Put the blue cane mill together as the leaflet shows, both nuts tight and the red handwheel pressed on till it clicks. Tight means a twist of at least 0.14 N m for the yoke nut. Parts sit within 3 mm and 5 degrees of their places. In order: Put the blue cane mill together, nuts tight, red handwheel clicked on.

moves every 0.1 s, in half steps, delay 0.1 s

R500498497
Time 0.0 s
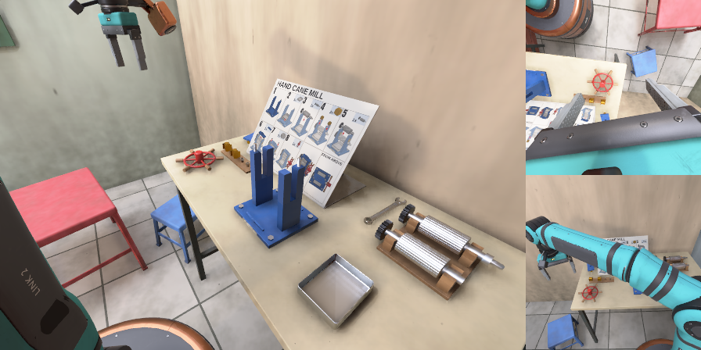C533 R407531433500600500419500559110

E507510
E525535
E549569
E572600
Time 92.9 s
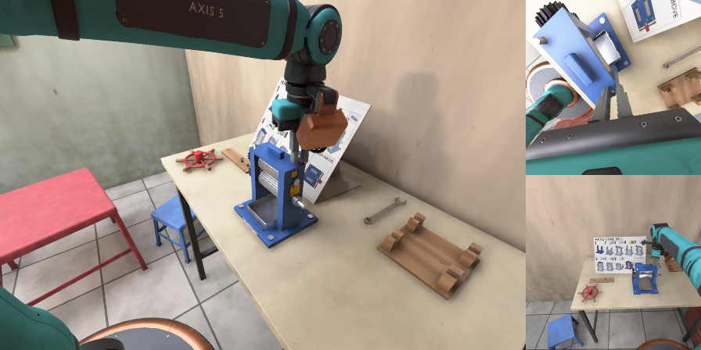C533 R521567359500600500600500496012

R498498498498596500500
R500498498498560500500
R499498498500528500511
R499498498500508500500
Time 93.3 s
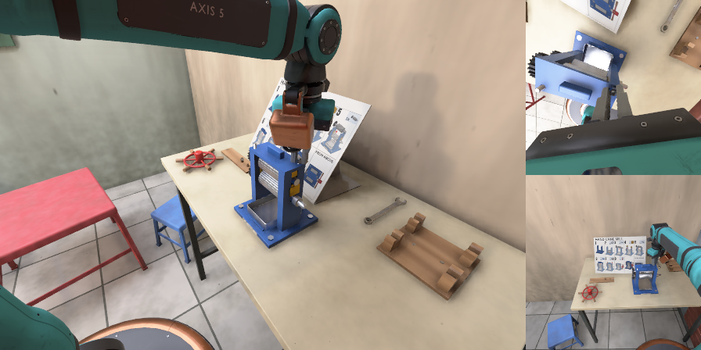C533 R521567359500600500592500461013

hold
hold
R497498499500498500500
R497496499500478500500
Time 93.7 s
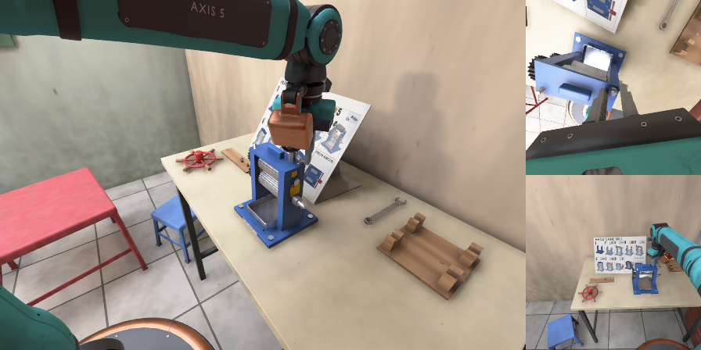C533 R521567358500600500592500461023

R497496499500452500500
R499498498500416500500
R499498498500390500500
R498498498500376500500
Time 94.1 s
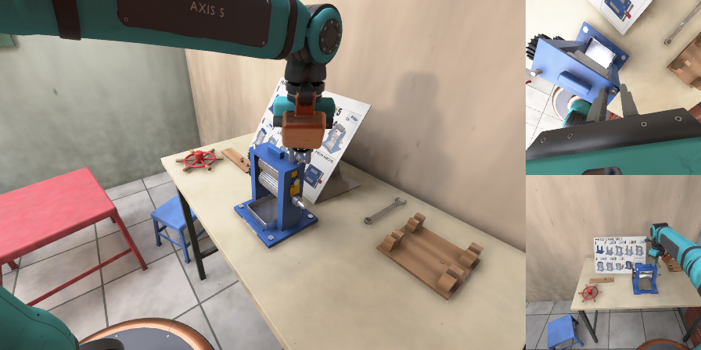C533 R521567358500600500599500514023

R498498500500370500500
R498498500500370500500
R498498499500370500500
R498498499500370500500
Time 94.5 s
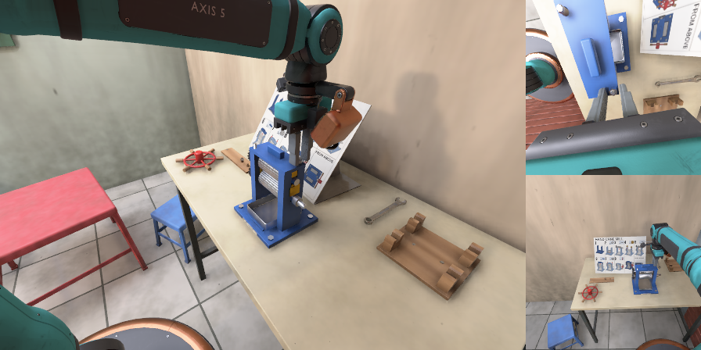C533 R521567358500600500557500582023

R499498498500368500500
R499498498502368499500
R497498499502370499500
R498498498502370500500
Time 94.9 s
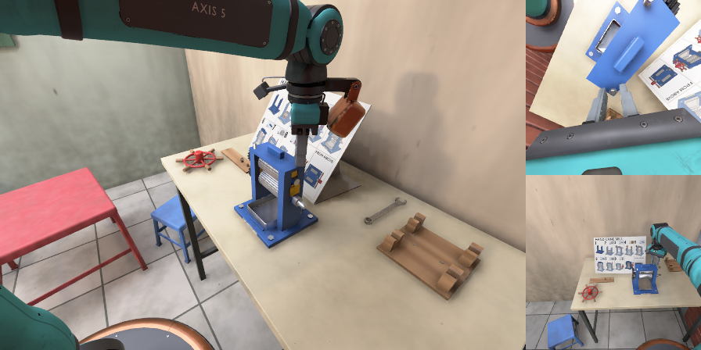C533 R521567358500600500489500599023

R498498500500370500500
R498498499500368500500
R498496499500368500500
R497496497500370500500
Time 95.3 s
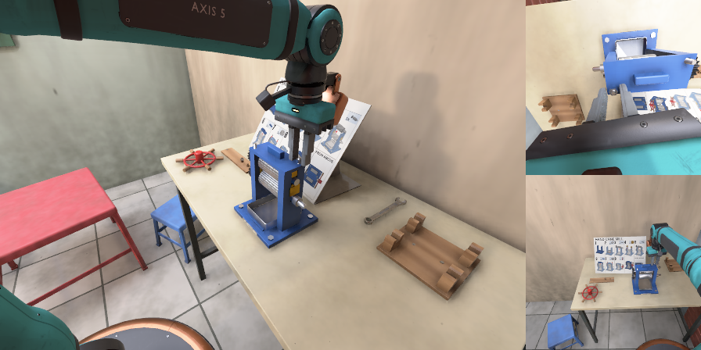C533 R521567358500600500414500550023

R499498498500370500500
R497498499500370500500
R498498498500370500500
R498498498500370500500
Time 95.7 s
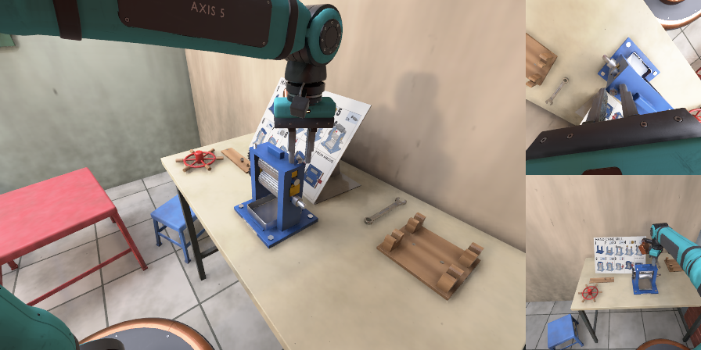C533 R521567358500600500402500481023

R498498498500368500500
R500498500499368502500
R498498499499370502500
R499498499500370500500
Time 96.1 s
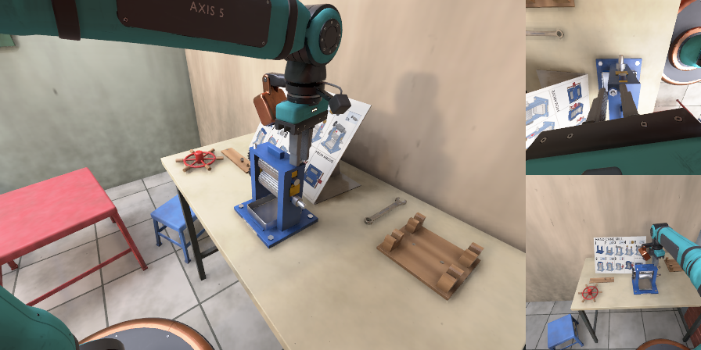C533 R521567358500600500447500415023

R499498498500384500500
R497498499500402500500
R498498500500436500500
R498498500500468500500
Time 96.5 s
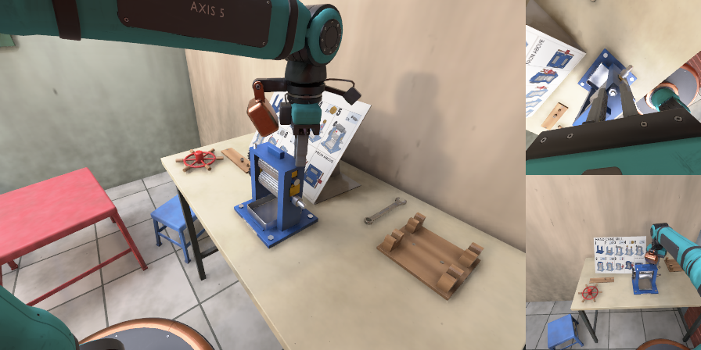C533 R521567358500600500511500401023

hold
hold
hold
R498498498500500500477
hold
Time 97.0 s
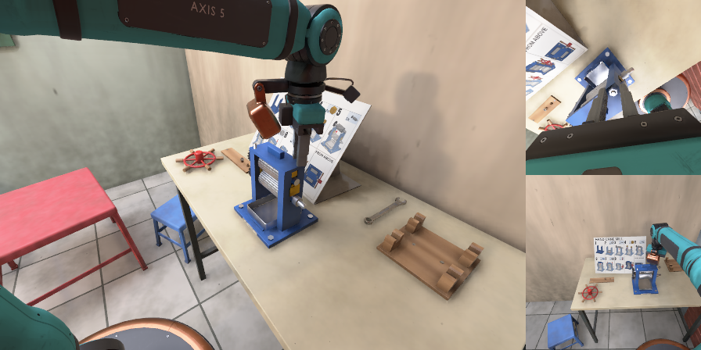C533 R521567358500600500512500401023

hold
hold
R498498498500508500500
R498498498500532500500
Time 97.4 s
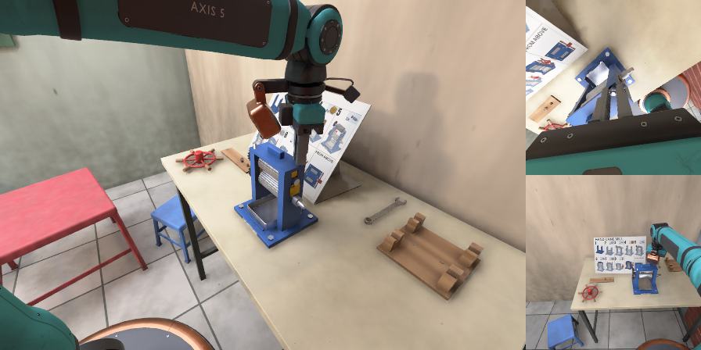C533 R521567358500600500512500401012

R498498498500562500500
R498498498500594500500
R498498498500616500500
R498498498500628500500
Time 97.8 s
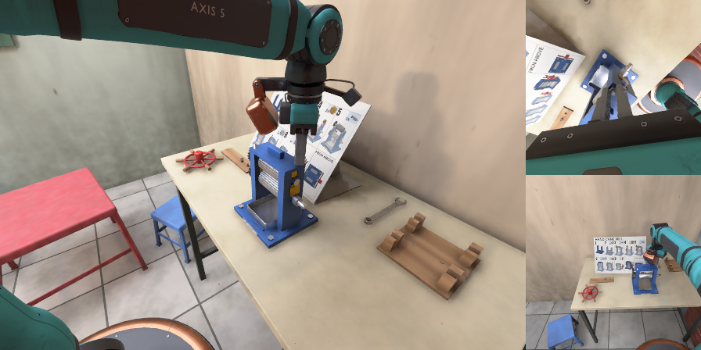C533 R521567358500600500471500404012

R499498498500632500500
R499498498500632500500
R499498499500632500500
R498498499500630500500
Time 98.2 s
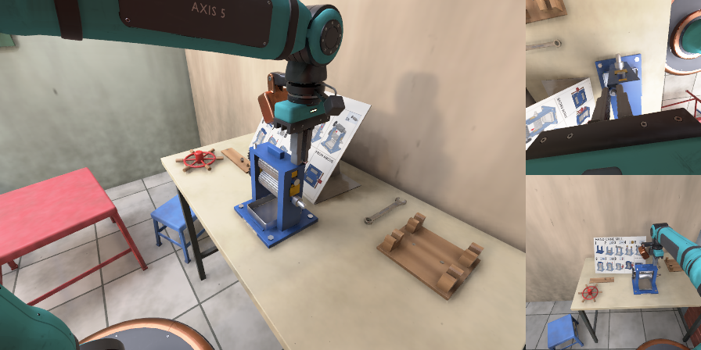C533 R521567358499600500406499466012

R498498499501630498500
R498498498500630498500
R500498498500632498500
R499498498500632500500
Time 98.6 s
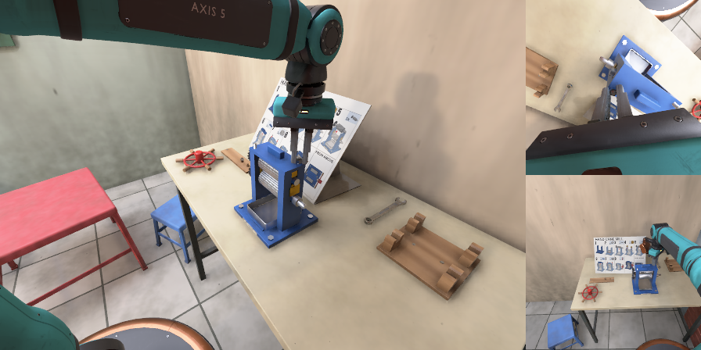C533 R521567358499600500411499546012

R499498498500632500500
R499498498499630498500
R498498499498630499500
R499498497498630499500
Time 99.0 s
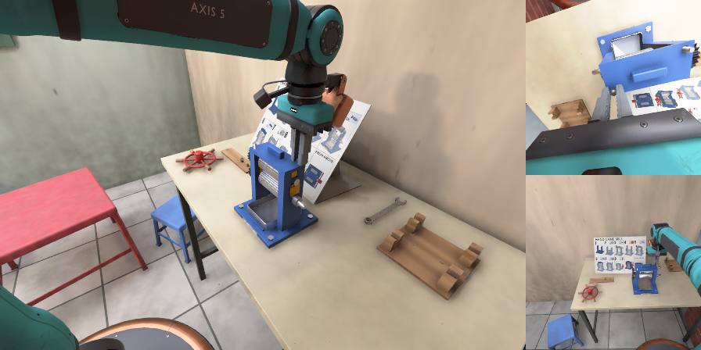C533 R521568358500600500464500593012

R501498498500630500500
R500498498500630500500
R500498498500632500500
R499498498497632499500
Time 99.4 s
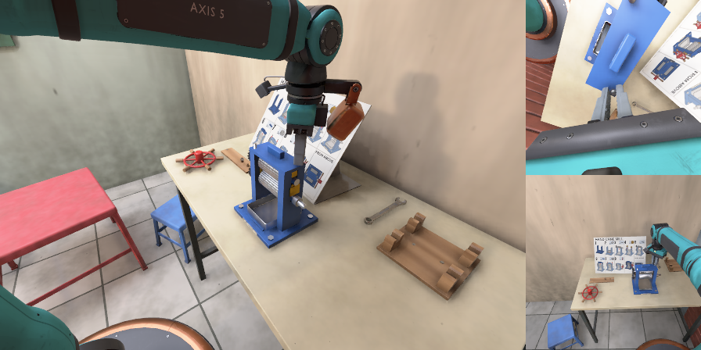C533 R521568358500600501552499585012

R499498498497632499500
R500498497499630499500
R499498497500630500500
R499498497500626500500
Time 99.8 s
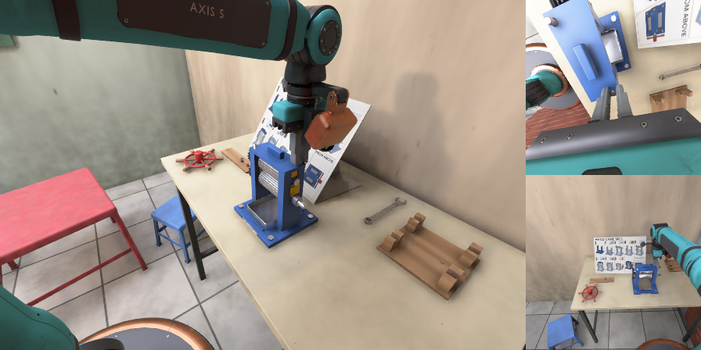C533 R521568358500600500598500519012

R498498498500610500500
R500498498500586500500
R500498498500550500500
R499498498500522500511
